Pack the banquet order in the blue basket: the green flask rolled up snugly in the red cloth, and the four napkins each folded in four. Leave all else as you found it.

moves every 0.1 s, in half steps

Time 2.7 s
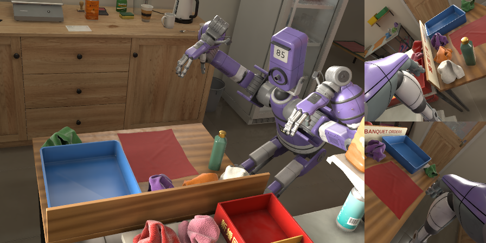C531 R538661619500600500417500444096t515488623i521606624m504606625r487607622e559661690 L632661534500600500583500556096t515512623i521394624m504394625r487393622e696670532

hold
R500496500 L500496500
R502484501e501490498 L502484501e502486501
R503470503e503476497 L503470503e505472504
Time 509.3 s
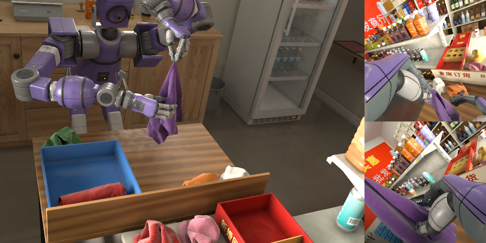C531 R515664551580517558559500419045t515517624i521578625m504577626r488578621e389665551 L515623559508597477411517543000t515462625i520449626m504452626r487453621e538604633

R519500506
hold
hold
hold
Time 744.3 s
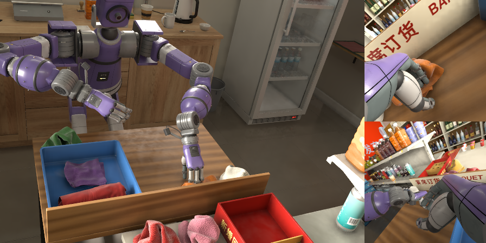C531 R477669539569550552560500420027t515526624i521568625m504568625r487569621e359647561 L542726520501600497463504593033t515477624i521429625m504430625r487429621e548663617

hold
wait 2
Lt500495500i500503500m500505500r500504500
hold
Li500503500m500505500r500504500
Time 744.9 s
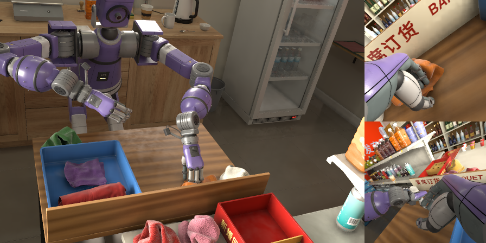C531 R477669539569550552560500420027t515526624i521568625m504568625r487569621e359647561 L542726520501600497463504593028t515475624i521432625m504433625r487432621e548663617

Lt500495500i500503500m500505500r500504500
Li500503500m500505500r500504500
Lt500495500i500504500m500505500r500504500
Lt500495500i500503500m500505500r500504500
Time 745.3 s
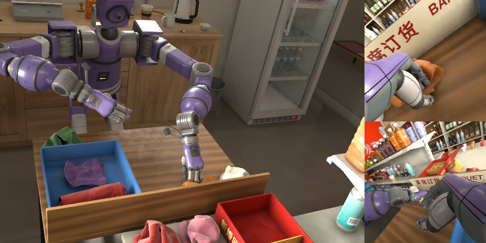C531 R477669539569550552560500420027t515526624i521568625m504568625r487569621e359647561 L542726520501600497463504593018t515471625i521436625m504439625r487437621e548663617

Lt500495500i500503501m500505500r500504500
Lt500494500i500504501m500505500r500504500
Lt500494500i500505500m500505500r500504500
Lt500494500i500507500m500505500r500504500
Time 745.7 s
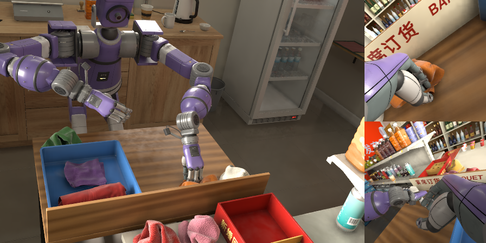C531 R477669539569550552560500420027t515526624i521568625m504568625r487569621e359647561 L542726520501600496463504593008t515466625i521441626m504445626r487442621e548663617

Lt500493500i500506500m500506500r500505500
Lt500493499i500506500m500505500r500505500
Lt500492499i500507499m500505500r500505500
Lt500491499i500507499m500505500r500505500
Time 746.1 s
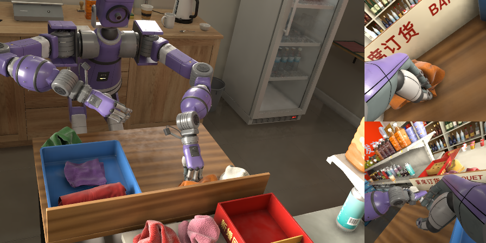C531 R477669539569550552560500420027t515526624i521568625m504568625r487569621e359647561 L542726520501600496463504593000t515463626i521447626m504450626r487448621e548663617

Lt500493498i500504499m500502499r500505500
Lt501485495i500508497m500504497
Lt502478492i499511495m501507496
Lt502475491i499512495m501508497
hold
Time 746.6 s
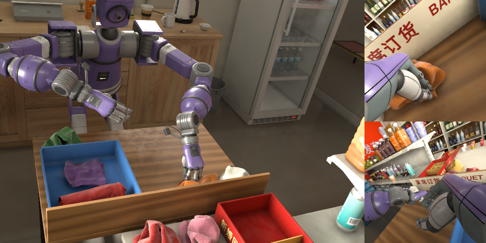C531 R477669539569550552560500420027t515526624i521568625m504568625r487569621e359647561 L542726520501600496463504593000t515463626i521450625m504451626r487453621e548663617

hold
hold
hold
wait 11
L499490502
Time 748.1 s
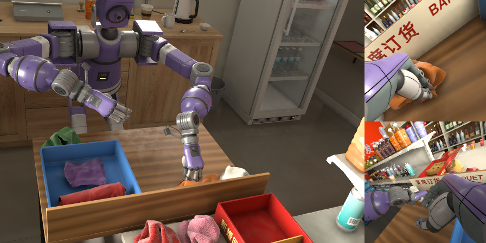C531 R477669539569550552560500420027t515526624i521568625m504568625r487569621e359647561 L542726520501600496463504593000t516462626i523449626m504451626r487453621e548663617

L497476503
L496460505
L493454508
L492452509
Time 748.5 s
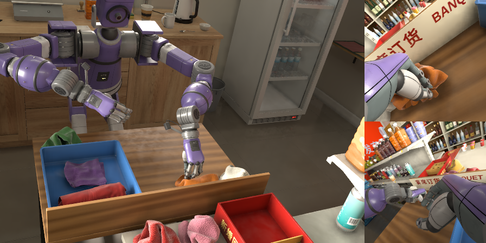C531 R477669539569550552560500420027t515526624i521568625m504568625r487569621e359647561 L541719521501600496463504593000t516461626i523449626m504452626r487453621e549660618

L494450510e509468511
L492444512
L491440513501502498500
L488436516500502497500
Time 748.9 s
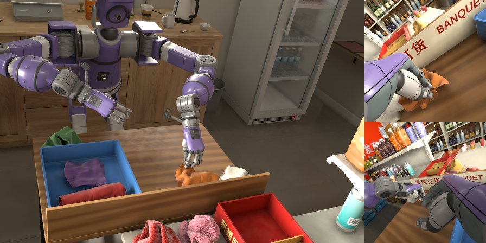C531 R477669539569550552560500420027t515526624i521568625m504568625r487569621e359647561 L539708524502600497463504593000t516461626i523449626m504452626r487453621e551654620

L487432521500504497500
L485426527500504497500
L482420530500504497500e510458522
L481416534500504497500
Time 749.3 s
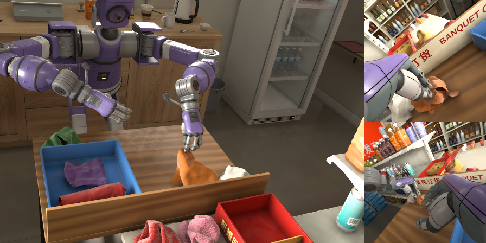C531 R477669539569550552560500420027t515526624i521568625m504568625r487569621e359647561 L536692529504600496465505594000t516461626i523449626m504452626r487453621e554647624

L483416535500504497500
L481416537501504496500
L483418535501504496500
L483418535498504496500e503460524
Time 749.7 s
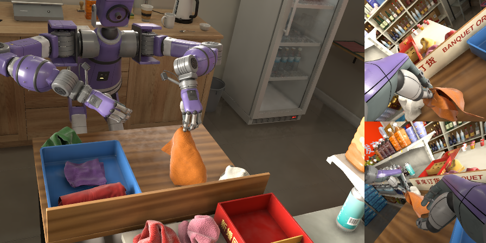C531 R477670539569550552560500420027t515526624i521568625m504568625r487569621e359647561 L533675536507600495468507595000t516461626i523449626m504452626r487453621e555639629

L484424537497504497500
L486424538498506499500
L485424535498506499500
L485424535498504499500
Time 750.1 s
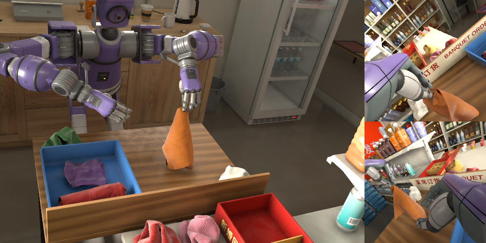C531 R477669539569550552560500420027t515526624i521568625m504568625r487569621e359647561 L530659544508599493472509596000t516461626i523449626m504452626r487453621e556633634

L484426537498504496500
L484426539498506496500e496466520
L484426539498506499500e494462522
L484426539498504499500e496472517
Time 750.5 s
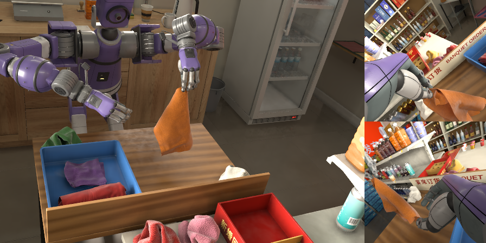C531 R477670539569550552560500420027t515526624i521568625m504568625r487569621e359647561 L527646550510599491475511596000t516461626i523449626m504452626r487453621e555626638

L482426540497504497500e496486505
L482428542497504497500
L483434538498506499500
L490456523
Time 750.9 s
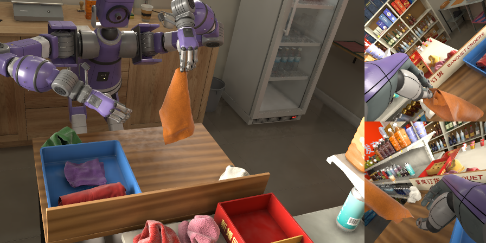C531 R477669539569550552560500420027t515526624i521568625m504568625r487569621e359647561 L523629560511599488479514597000t516461626i523449626m504452626r487453621e554622640

L495482509
hold
hold
hold
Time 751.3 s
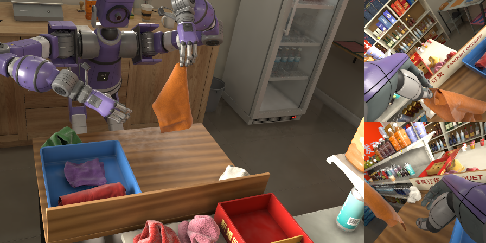C531 R477669539569550552560500420027t515526624i521568625m504568625r487569621e359647561 L522627561511599488480514597000t516461626i523449626m504452626r487453621e554621640

hold
hold
hold
hold
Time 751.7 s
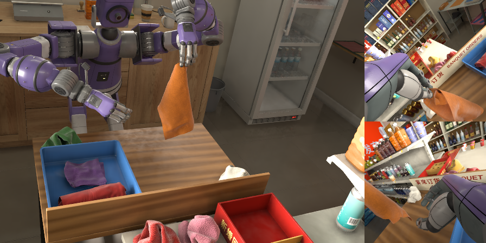C531 R477669539569550552560500420027t515526624i521568625m504568625r487569621e359647561 L522627561511599488480514597000t516461626i523449626m504452626r487453621e554621640

hold
hold
hold
hold
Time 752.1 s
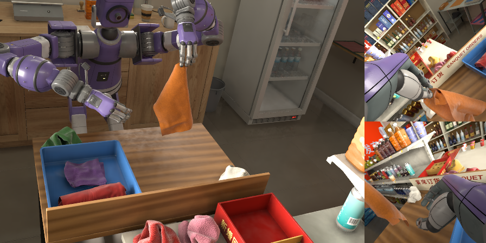C531 R477669539569550552560500420027t515526624i521568625m504568625r487569621e359647561 L522627561511599488480514597000t516461626i523449626m504452626r487453621e554621640

hold
hold
hold
hold
